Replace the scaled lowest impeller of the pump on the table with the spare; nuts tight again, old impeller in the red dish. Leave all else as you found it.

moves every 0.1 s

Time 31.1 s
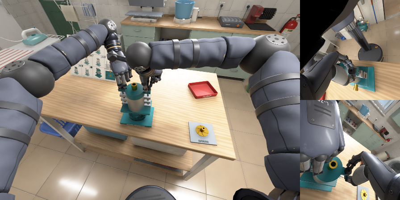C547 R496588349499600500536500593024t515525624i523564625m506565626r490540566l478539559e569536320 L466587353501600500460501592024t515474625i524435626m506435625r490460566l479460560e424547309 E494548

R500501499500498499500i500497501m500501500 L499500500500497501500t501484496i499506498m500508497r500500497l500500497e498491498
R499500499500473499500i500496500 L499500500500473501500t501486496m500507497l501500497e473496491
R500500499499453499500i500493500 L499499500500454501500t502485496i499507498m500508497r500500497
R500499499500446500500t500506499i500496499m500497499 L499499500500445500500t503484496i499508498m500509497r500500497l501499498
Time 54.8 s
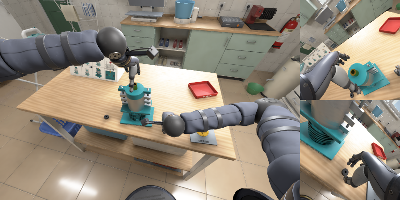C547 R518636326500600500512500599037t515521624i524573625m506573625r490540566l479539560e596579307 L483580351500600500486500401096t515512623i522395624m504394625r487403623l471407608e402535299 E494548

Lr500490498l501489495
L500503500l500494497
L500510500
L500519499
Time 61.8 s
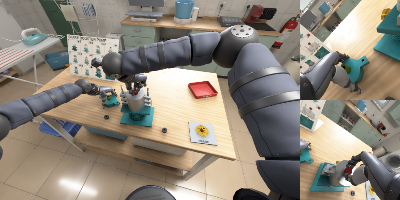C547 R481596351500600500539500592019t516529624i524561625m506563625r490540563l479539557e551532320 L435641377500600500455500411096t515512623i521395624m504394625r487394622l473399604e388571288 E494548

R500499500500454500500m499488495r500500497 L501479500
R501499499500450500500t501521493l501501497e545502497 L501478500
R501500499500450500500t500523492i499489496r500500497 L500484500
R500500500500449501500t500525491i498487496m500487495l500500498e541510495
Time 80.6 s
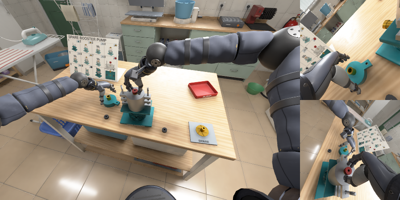C547 R481595351500600500417500555033t516523624i524571626m507571626r490540565l478540557e578531317 L434632377500600500455500411096t515512623i521395624m504394625r487394622l473399604e386566288 E494548

R500500499500540500500l500500501e489506505
R499500500500543500500t499505500i500493500m500494500l501499502e481510508
R500500501500549500500
R499500501500554500500i500493500m500494500
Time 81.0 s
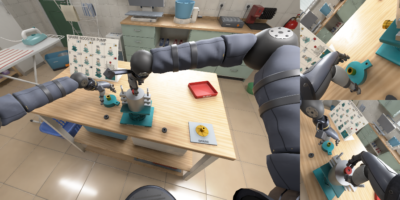C547 R481595351499600500477500597024t515527624i524565626m507566626r490540566l479539559e569533319 L434633377500600500455500411096t515512623i521395624m504394625r487394622l473399604e386566288 E494548

R499499500500556499500t500504500i500493500m500494500e450491503
R499499499500549499500t501500500i500493500m500494500
R500499499500528499500t501500500i500498500m500494500
Rt502508498i499496498m499496498r500500499
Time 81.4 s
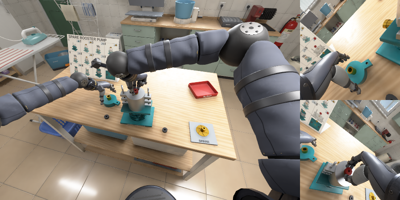C547 R482594351499600501531499595022t515526625i524561626m507563627r490540566l479539560e554530320 L435632377501600500455500411096t515512623i521395624m504394625r487394622l473399604e387566288 E494548

Rt501517496i498493497m499492496r500500497l500500498
Rt502525492i498489496m499489494l500500497
R500500499500494500500r500500497
R501500499499473500500t501523492i498488496m499487494r500500497l501500497
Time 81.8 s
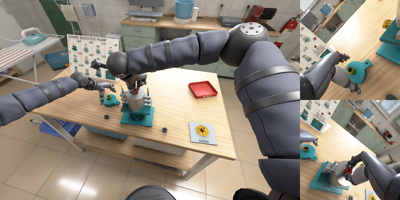C547 R481594351500600500523500597018t515529624i524561625m506563626r490540563l479539557e554531320 L435632377501600500455500411096t515512623i521395624m504394625r487394622l473399604e387566288 E494548

R501500499499454500500t500518494i498490497m500489495r500500497e542501498
R502500500500446500500t500516495i498491497r500500497l501501498
R502500500500446500500t500519494i498490497r500500497l500500498
R501500500500451500500t500522493i498489496m499488494l500500498e536507494
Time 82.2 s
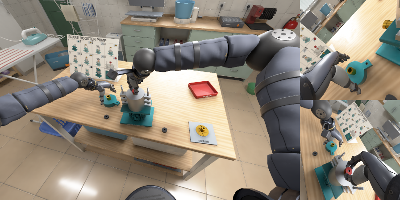C547 R481594351500600500456500590018t515528624i524561626m507563626r491540560l479540554e572533319 L434632377500600500455500411096t515512623i521395624m504394625r487394622l473399604e386566288 E494548

R501500500500457500500t500523492i498488496m499487494r500501497l500500498
R501500501500460501500l500501498
R502500501500461501500i498489496e512516500
R502500501500461501500r499501499l500501499
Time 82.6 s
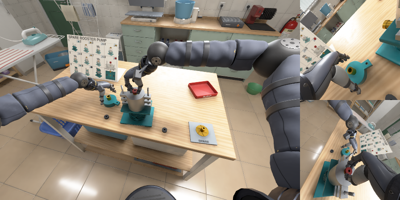C547 R481595351500600500409500541018t515529624i524560625m507563625r491540557l479540552e580538318 L434633377500600500455500411096t515512623i521395624m504394625r487394622l473399604e386567288 E494548

R501500502500461500500e497520504
R501500502500460500500
R501500502500458500500r500502499l500501499
R501500502499453500500e469521509
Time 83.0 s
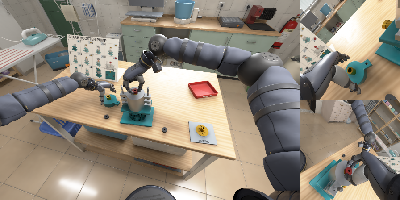C547 R481595351500600501402500481018t515529624i525560625m507563625r490542556l478541551e575548321 L434632377500600500455500411096t515512623i521395624m504394625r487394622l473399604e386566288 E494548

R500500502499448500500
R500500502499445500500
R499500502500446500500t499518495i498491497m499489496e440500503 Le500501501
R499500502499465500500t500507498i499496499m500496498
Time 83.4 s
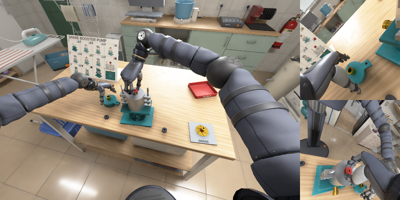C547 R481594351500600501443500418018t516529624i525561626m506563626r490543556l478542551e554551324 L434632377500600500455500411096t515512623i521395624m504394625r487394622l473399604e386566288 E494548

R499499501499490500500t500499500i500501500m500501500
R499500501500518500500t499498500i500502500m500502500
R500500501500541500500t499497500i500503500m500503500
R501500501500553500500t499497500i500503500m500504500e556494495
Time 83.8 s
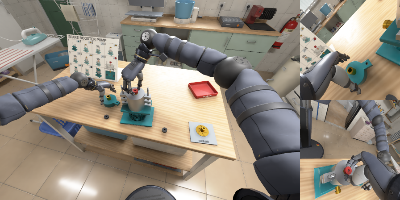C547 R481594351500600501417501444025t515526624i525565626m507566626r490543556l478542551e560552323 L434632377500600500455500411096t515512623i521395624m504394625r487394622l473399604e386566288 E494548

R501500500500555500500t500495500i499508499m500506500r500499502l500499501
R500499499499550501500t500497500i499508499r500498506l500498505e541478490
R499499499499545502500i498506499r500499505l500499504
R499499499500541501500i499501500r500499503l501499506e516467491
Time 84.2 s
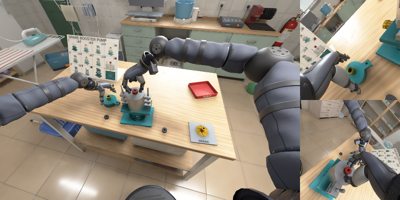C547 R481595351500600500400500505034t515522624i524573625m507571626r490541561l478540554e577543320 L434633377500600500455500411096t515512623i521395624m504394625r487394622l473399604e386566288 E494548

R499500499500538500500m500500499r500500502
R500499500500537500500r500500502l501499504
R500500499500537501500t500505500i500496500m500494500r500499505
R500500499500538500500i500496500m500496500e491490500
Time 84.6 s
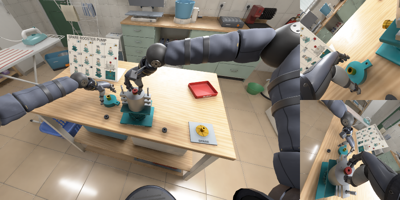C547 R481595351500600500418500558033t515523624i524571625m507570625r490541564l479539559e578529316 L434633377500600500455500411096t515512623i521395624m504394625r487394622l473399604e386566288 E494548

R500500500500539500500i500496500m500495500e489510506
R499500501500542500500t500504500i500496500m500495500e482515509
R500500501500549500500t500503500i500496500
R499499500500545500500t500499500i500496500m500495500
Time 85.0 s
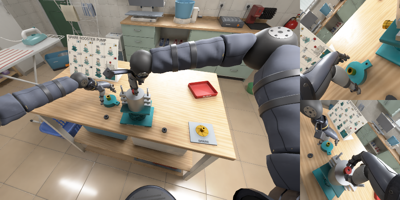C547 R481595351499600500477500597023t514527624i524565625m507564626r490540566l479539559e569532319 L434633377500600500455500411096t515512623i521395624m504394625r487394622l473399604e386566288 E494548

R498499500500526500500i500496500m500499500
R499500500500500499500i500495500
R501501499499471499500i500495500e523503497
R502500499499454500500i500497500
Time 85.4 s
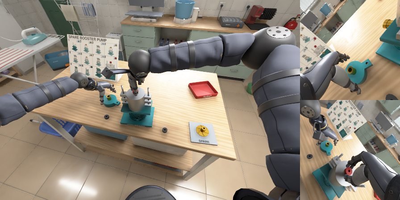C547 R481594351500600500463500593023t515525624i524562626m507564626r490540566l479539559e569532319 L434633377501600500455500411096t515512623i521395624m504394625r487394622l473399604e387566288 E494548

R502499499500452500500t500508498i499497498m500495498r500501499
R501500499500455500500t501517496i498492497m499491497r500500497l500500498
R500500499500458501500t502524493i498487495m499488495
R500500499500460501500t502522493r500500497l501500497
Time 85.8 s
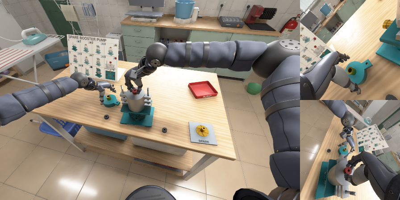C547 R482594351500600500414500551019t516529624i524563626m506562625r490540564l479539558e580539318 L434633377500600500455500411096t515512623i521395624m504394625r487394622l473399604e386566288 E494548

R500500500500461501500i498486495r500500497e501515502
R500500500500461500500i498487496m500489495r500500497l501501497
R500499500500459500500r500500497
R500500500500456500500
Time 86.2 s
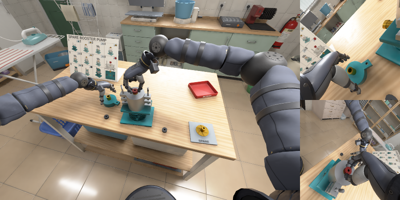C547 R481594351500600500400500493018t516529624i525563626m506562625r491540560l479540554e577547320 L434632377500600500455500411096t515512623i521395624m504394625r487394622l473399604e386566288 E494548

R500500500500451500500t501521493r500500497l500500498e466518508
R500500500500446500500
R500500500500444500500e443502506 Le500501500
R501499499500451500500t500514496i498491497m500493497
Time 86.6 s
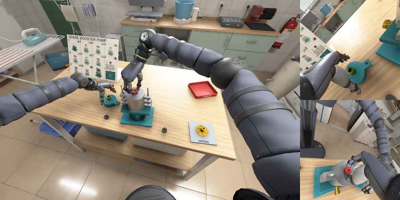C547 R481594351499600499435499424018t516529624i525563626m506562625r491540558l479540553e558552323 L434633377500600500455500411096t515512623i521395624m504394625r487394622l473399604e386566288 E494548

R500499500501473500500t500503499i499498499m500498499r500500501
R501500500501497500500t500499500i500501500m500501500l500500501
R502500500501522499500t500498500i500503500m500503500
R501500500500539499500t500497500i500504500m500504500e543500499
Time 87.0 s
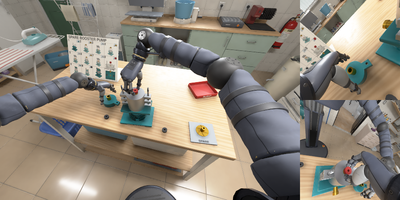C547 R481594351500600500429500429024t515526624i525565626m507564625r491540559l479540553e555553323 L434632377501600500455500411096t515512623i521395624m504394625r487394622l473399604e386566288 E494548

R501500500500545500500t500496500i500507500m500507500r500500501l500500501
R501500500500547500500t500495500m500507500r500500503l500500503e546491494
R500500500501547500500t499498500i499503500m500505500r499500503
R500499499501546501500r499501503l500500503
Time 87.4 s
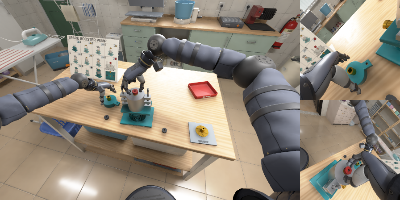C547 R481595351501600500400501491034t515522624i524571626m507571625r490540562l479540556e573550321 L434633377500600500455500411096t515512623i521395624m504394625r487394622l473399604e386566288 E494548

R500499499500543501500r499501504e522470491
R500499500500540501500t500503500i500496500m500497500l500499503
R500499500501538501500t500505500i500494500m500495500r500500503
R500499499500537500500i500494500m500495500e495467494
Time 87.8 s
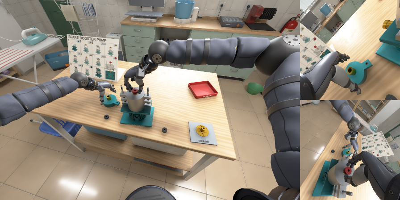C547 R481594351500600500409500542029t515524624i524568626m507569625r490540566l478539559e579536318 L434632377500600500455500411096t515512623i521395624m504394625r487394622l473399604e386566288 E494548

R500500499500539500500t500504500i500493500m500495500e491480498
R499500500500543500500t500503500i500493499m500495500
R499500500500538501500t500501500i500499499m500495500
R500500501500522500500t501503499i499497499m500499499
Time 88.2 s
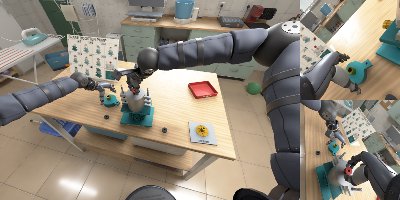C547 R481594351499600500450500587022t515526624i524563625m507564626r490540566l478539559e574529318 L434633377500600500455500411096t515512623i521395624m504394625r487394622l473399604e386566288 E494548

R501500500500501500500t501512497i499494498m499495497r500500498l501501499
R501500500500478500500t502520494i498489497m499492496r500500497l501501497
R501500500500464500500t502523493i498489497m499490496
R501499500500461500500i498488496r500500497l501500497
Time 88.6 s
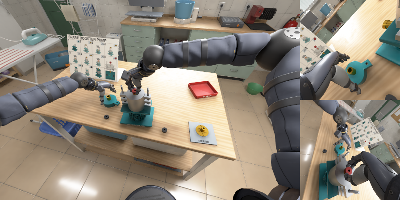C547 R481594351500600500424500565018t516529624i524562625m506563625r490540563l479540557e577532318 L434632377500600500455500411096t515512623i521395624m504394625r487394622l473399604e386566288 E494548

R501499501500461500500m500490496r500500497l501500498
R500500501500462500500l500500498
R500500501500462501500r500500497l500500498
R501499501500460501500
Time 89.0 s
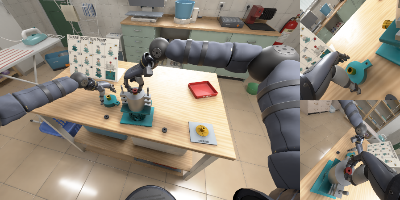C547 R481594351500600500401500514018t516529624i524561625m507563625r490540560l479540554e579542319 L434632377500600500455500411096t515512623i521395624m504394625r487394622l473399604e386566288 E494548

R500499501500457500500t500521493r500501497l500501498
R500499501500454500500
R500499501499453500500
R500499501499453500500r500501498l500501498
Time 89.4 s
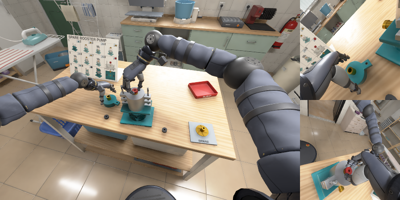C547 R482594351500600500414500448018t515529624i525561625m507563625r490541558l478541553e567552323 L434632377500600500455500411096t515512623i521395624m504394625r487394622l473399604e386566288 E494548

R499498501500453500500e450499504 Le500501500
R499498501500459500500
R499498500500477500500r500501499
R499499500499492500500
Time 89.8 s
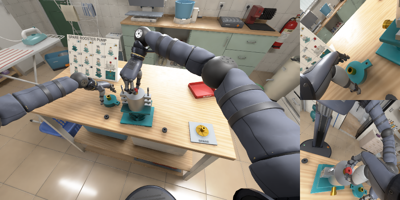C547 R482594351500600500447500415018t515529624i525561625m507564625r490542556l478541551e551552324 L434632377500600500455500411096t515512623i521395624m504394625r487394622l473399604e386566288 E494548

hold
R500499500500500500500
hold
hold
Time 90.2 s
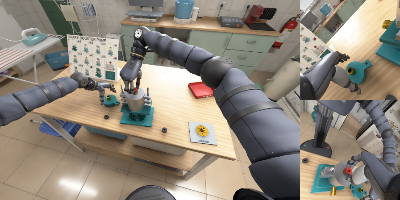C547 R482593351500600500448500415018t515529624i525561625m507564625r490542556l478541551e550552323 L434632377500600500455500411096t515512623i521395624m504394625r487394622l473399604e386566288 E494548

R499492501 L501492499500499500500
R499483501t501518495i498490497m499491497r499501500 L503482497500498500500
R500474500500503500500t501517495m499492497 L507470490500496500500
R502470500500506500500t502516495i498491497 L513463482500494500500
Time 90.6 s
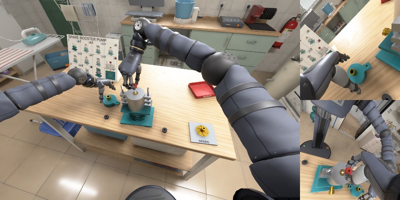C547 R482585351500600500445500417018t514529624i524560625m506564625r490543556l478541551e549548323 L437623374500600500459500409096t515512623i521395624m504394625r487394622l473399604e384563286 E494548

R507475504500511500500i498492497e513485499 L521460476500494500500
R514484509500518500500t502515495 L527461473500494500500
R525497516500527500500m500493497 L531464473500493500500
R534508521500534500500 L534466474499493500500
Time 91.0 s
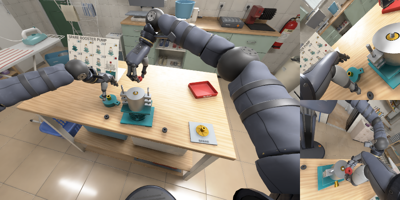C547 R489581357500600500421500439018t514528624i524560625m506564625r490543556l478541551e560545323 L448607363501600501468501405096t515512623i521395624m504394625r487394622l473399604e381555284 E494548

R539516521500538501500t502515496e560508491 L538468476499493500500e508481511
R540521518500540501500e560507487 L540469477499493500500
R540525515500540500500t503515496e557506482 L541470479499494500500
R538528512500541500500 L543471483499494500500
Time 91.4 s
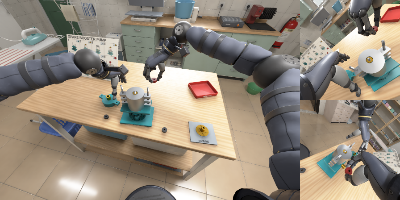C547 R504588363500600500401500487019t514528624i524560625m506563625r490543556l478541551e585548317 L463595354501600500477500403096t515512623i521395624m504394625r487394622l473399604e386547289 E494548

R537529511500541500500 L543473488500494500500
R538531509500541500500 L541477493500494500500
R537532507500541500500e536498476 L532483498499495500500
R535533505501541500500e527497480 L521489500499497500500
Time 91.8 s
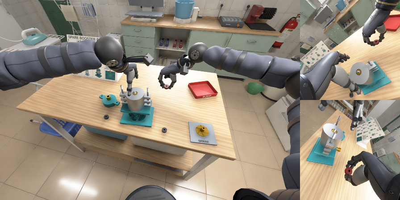C547 R522604368500600500416500554019t515528624i524560625m506563625r490543556l478541551e603549307 L481584351500600499486500401096t515512623i521395624m504394625r487394622l473399604e399541298 E494548

R533534504501541500500e521499483 L509494500
R532536502500541500500e516507487
R530537501500541500500e511514492
R529539500500541500500e504517496 Le500500500
